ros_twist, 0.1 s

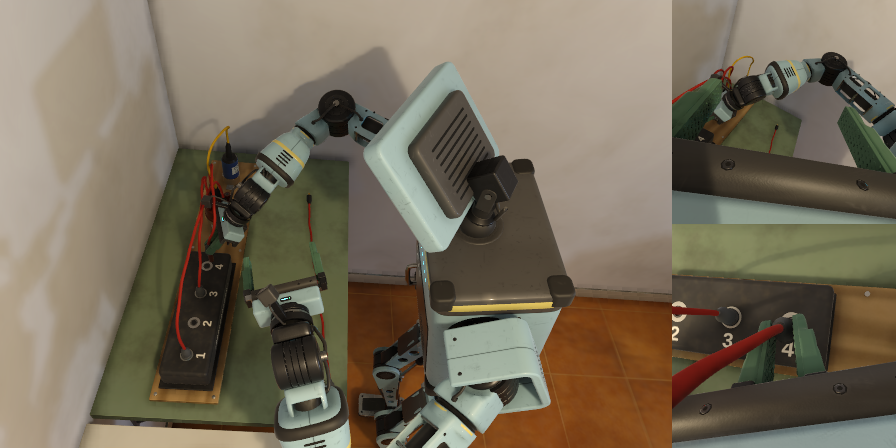R 621 -176 171, 55 20 -81, 30 -95 -3, 18. L 406 100 534, 21 -97 -7, -96 -22 20, 110. Base. Camera 359 615 1266, -5 -63 -77, -100 -2 9

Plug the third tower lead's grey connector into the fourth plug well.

right_twist: {linear: {x: 0.023, y: 0.009, z: -0.005}, angular: {x: 0.00, y: 0.00, z: 0.00}}
right_gripper: {position: 0.000}
left_twist: {linear: {x: 0.000, y: 0.000, z: 0.000}, angular: {x: 0.00, y: 0.00, z: 0.00}}
left_gripper: {position: 0.110}
cmd_vel: {linear: {x: 0.000, y: 0.000}, angular: {z: 0.00}}
